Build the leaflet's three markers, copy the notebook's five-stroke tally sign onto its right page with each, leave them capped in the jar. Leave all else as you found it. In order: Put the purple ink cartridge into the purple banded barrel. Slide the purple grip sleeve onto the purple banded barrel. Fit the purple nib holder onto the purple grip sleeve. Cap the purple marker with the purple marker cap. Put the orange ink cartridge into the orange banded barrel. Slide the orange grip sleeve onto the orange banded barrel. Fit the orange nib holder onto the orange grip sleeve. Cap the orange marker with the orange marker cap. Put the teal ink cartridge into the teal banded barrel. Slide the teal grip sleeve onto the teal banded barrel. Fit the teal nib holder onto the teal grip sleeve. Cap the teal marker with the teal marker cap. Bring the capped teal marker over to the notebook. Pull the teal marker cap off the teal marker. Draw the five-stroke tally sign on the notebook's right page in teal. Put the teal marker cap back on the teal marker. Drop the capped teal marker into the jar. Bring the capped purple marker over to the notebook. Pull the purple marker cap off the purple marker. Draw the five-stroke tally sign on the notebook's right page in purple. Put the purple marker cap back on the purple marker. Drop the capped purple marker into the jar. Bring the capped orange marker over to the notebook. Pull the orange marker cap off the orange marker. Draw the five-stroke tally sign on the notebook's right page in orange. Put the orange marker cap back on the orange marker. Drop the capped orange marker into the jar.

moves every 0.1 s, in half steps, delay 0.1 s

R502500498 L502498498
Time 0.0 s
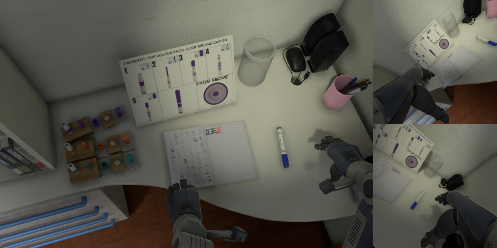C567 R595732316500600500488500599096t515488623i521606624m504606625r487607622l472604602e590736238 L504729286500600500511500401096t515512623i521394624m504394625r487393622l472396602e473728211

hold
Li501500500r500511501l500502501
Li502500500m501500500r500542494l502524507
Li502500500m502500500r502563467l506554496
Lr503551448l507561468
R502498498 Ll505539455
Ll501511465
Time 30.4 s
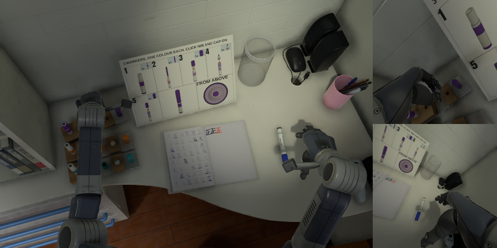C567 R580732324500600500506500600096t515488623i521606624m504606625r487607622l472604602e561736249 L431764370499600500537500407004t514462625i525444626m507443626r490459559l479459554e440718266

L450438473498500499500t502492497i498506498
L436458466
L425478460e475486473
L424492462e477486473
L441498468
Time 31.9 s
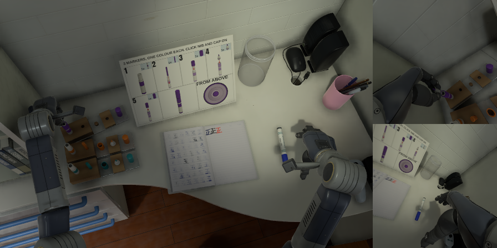C567 R580732324500600500506500600096t515488623i521606624m504606625r487607622l472604602e561736249 L404750357500600499537500407003t515463625i524444626m506445624r490459559l479459554e431712258

hold
hold
hold
L504502493506500500500
L507506492513500500500
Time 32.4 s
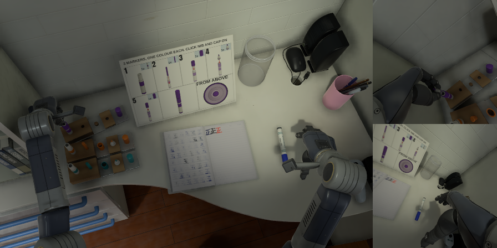C567 R580732324500600500506500600096t515488623i521606624m504606625r487607622l472604602e561736249 L404750357500600500537500407003t515462625i525443626m506445625r490459559l479459554e431713257

L504504493511500499500
hold
hold
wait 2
L503496497
hold
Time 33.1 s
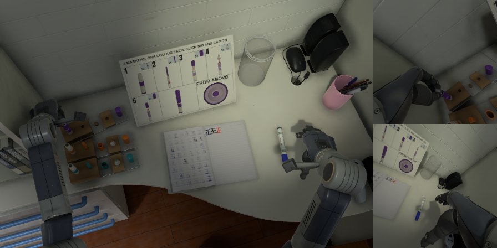C567 R580732324500600500506500600096t515488623i521606624m504606625r487607622l472604602e561736249 L405751356500600506537505407003t515462625i525443626m506445625r490459559l479459554e432716254

hold
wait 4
L501500498499500502500
L501504498498500506500
L503506499
L503508499
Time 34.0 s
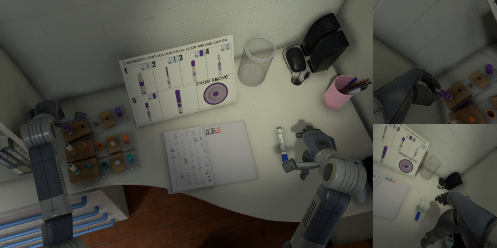C567 R580732324500600500506500600096t515488623i521606624m504606625r487607622l472604602e561736249 L405751356498600505537505407003t515462625i525443626m506445625r490459559l479459554e432716254

L503510497
L503508497
L501504498
hold
hold
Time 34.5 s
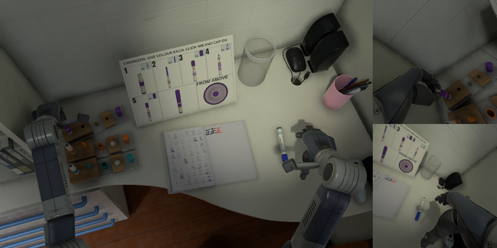C567 R580732324500600500506500600096t515488623i521606624m504606625r487607622l472604602e561736249 L405754356498600505537505407003t515462625i525443626m506445625r490459559l479459554e433717254

hold
hold
Li498507497m501500500
L503500499
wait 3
L501504498t502488496i498510497m499502500
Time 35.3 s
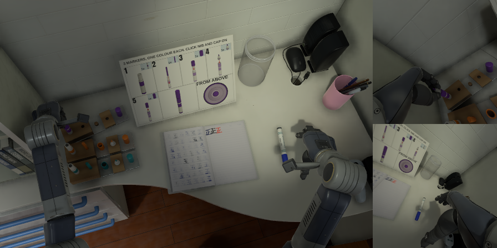C567 R580732324500600500506500600096t515488623i521606624m504606625r487607622l472604602e561736249 L405754356498600505537505407003t515462625i524443626m507445625r490459559l479459554e433717254

L501508498t502482493i497513495m499505498r499499499l500500499
L501512496t503481493i497514495r499499498l500500498
L501516496t503481493l500499498
L501518498r500499498
L503522499
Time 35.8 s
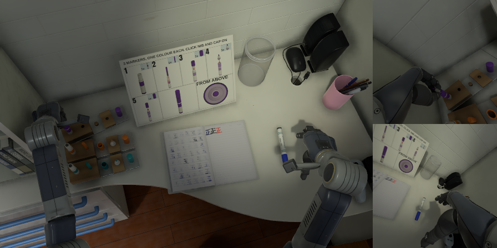C567 R581732324500600500506500600096t515488623i521606624m504606625r487607622l472604602e561735249 L405755357497600506537506407001t514461625i525444626m506447624r490458557l478458552e433717254

hold
hold
L501510496t504483494i496512496m500502500l500500499
L501500496t503488496i497509497m500501500
L501500496t501496499i499503499m500501500l501500500
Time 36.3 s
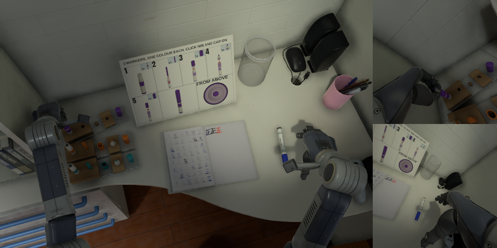C567 R581733324500600500506500600096t515488623i521606624m504606625r487607622l472604602e561735249 L405755357497600505536506407001t514461625i525444626m506446624r490457556l478458551e433717255

L501500496t500501500i500500499m500500499l500500501
Lt500502500i500498500m500498500
Lt500503500i500497500m500496500
Lt500504500i500496500m500495500
Lt501510499i499490499m500488501r500501502l501502502
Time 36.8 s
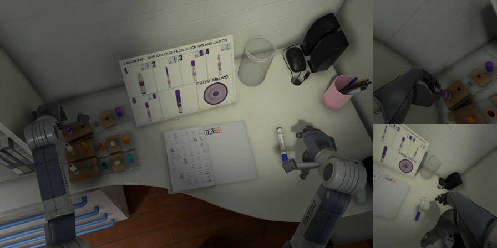C567 R580732324500600500506500600096t515488623i521606624m504606625r487607622l472604602e561736249 L405755356498600505537505407006t514464625i525441626m506444623r490457556l478458552e433717254

Lt501508500m500486502r500502507l500501502
Lt501505500i499495499m500486502r500502506l501502505
Lt500501500i499500500m500496501r500501503l500500504
Li499502500m500503500r500500502
Lm500505500r500500502l500500502
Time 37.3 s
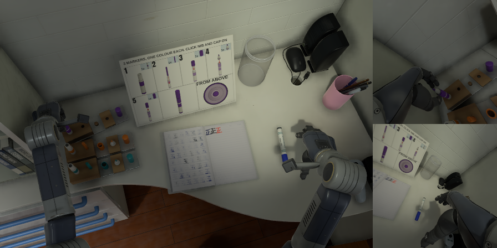C567 R580732324500600500506500600096t515488623i521606624m504606625r487607622l472604602e561736249 L405755356498600505537505407025t515472624i524433625m506430625r490460562l478460557e433717254

Lm500504500
Lr500500502
Lr500500502l501500501
L503494499
L503472499
L506456500t500505500i500496500m500495500l500501501
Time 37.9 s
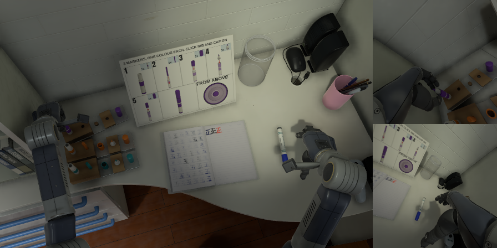C567 R580732324500600500506500600096t515488623i521606624m504606625r487607622l472604602e561736249 L405755356498600505537505407022t515472624i523434625m506435625r490460566l479460559e433717254

L532478513e496490511
L560512529498500499500i500496500
L576532538
L579536541496500499500
L582534540
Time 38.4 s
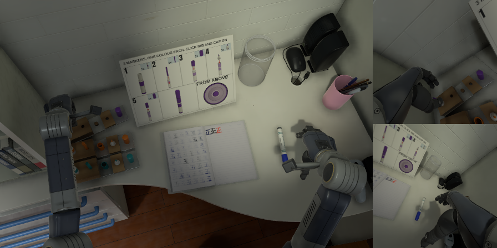C567 R580732324500600500506500600096t515488623i521606624m504606625r487607622l472604602e561736249 L415753362498600504537504407031t515476624i523430625m506430625r490460566l478461560e435717259

L582534540499500497500
L580536539499500497500e526500542
L576534538498500499500
L560524529498500499500
L542516518
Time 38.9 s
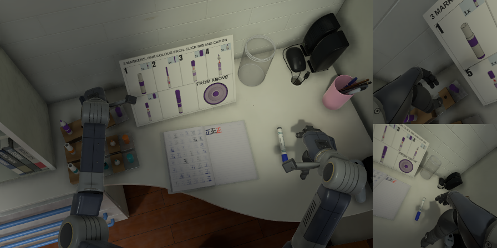C567 R580732324500600500506500600096t515488623i521606624m504606625r487607622l472604602e561735249 L437764373500600501537501407032t515477624i523430625m506430625r490460566l478461560e442718270

L524508510
L515504505500500500500
L506500500
hold
hold
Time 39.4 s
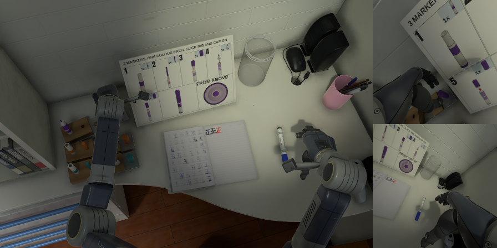C567 R580732324500600500506500600096t515488623i521606624m504606625r487607622l472604602e561735248 L443767377500600500537500407032t515477624i523430625m506430625r490460566l478461560e445718273

hold
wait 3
L503510497
L503522497
L503528497
L503526497
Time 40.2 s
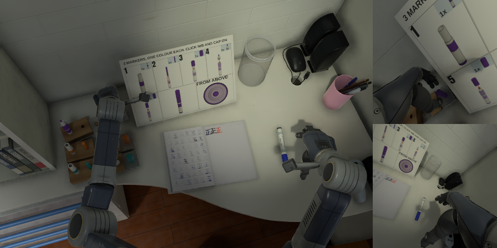C567 R580732324500600500506500600096t515488623i521606624m504606625r487607622l472604602e561735249 L444771377500600500537500407032t515477624i523430625m506430625r490460566l478461560e446719273

L501516496
hold
hold
Lt500495500i500504500m500504500
Lt500494500m500505500
Li500505500
